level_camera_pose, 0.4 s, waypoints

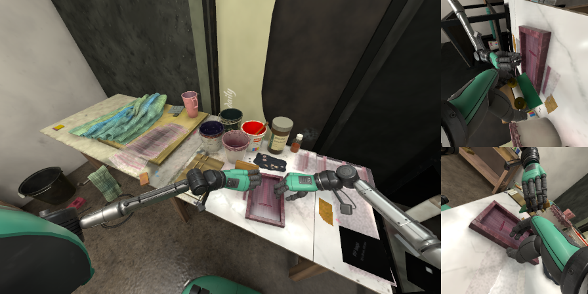R 227 562 297, -26 96 7, -93 -26 24, 26, tips 15 27 124, 24 67 125, 6 68 125, -10 41 66, -22 40 60. L 75 499 354, 35 53 77, -91 0 42, 83, tips 16 0 124, 21 -98 125, 4 -98 125, -12 -98 122, -27 -93 108. Base. Camera 595, -3 69 72, 100 4 0
R557640324474596507407474524026t500500500i500500500m500500500r500500500l500500500 L519625338535553577409500542083t500500500i500500500m500500500r500500500l500500500 B500500500

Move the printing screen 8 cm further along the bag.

R557644324475596507407474524026 L519625338535553577409500542068t500455493i499534499m501509500r500507501
